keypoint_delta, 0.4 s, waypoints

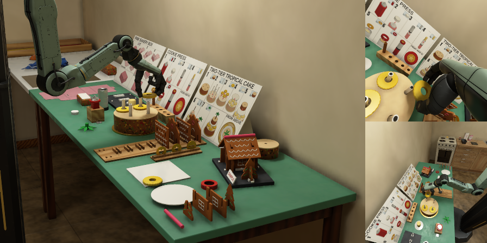R -143 674 2416, 1 100 -1, 90 0 45, 60, tips 19 15 148, 31 95 150, 9 95 150, -13 51 68. Base. Camera 855, 0 32 95, 100 0 0

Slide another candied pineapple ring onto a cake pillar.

R493520529512500512488499494t501510499i500495499m500495499r500499500
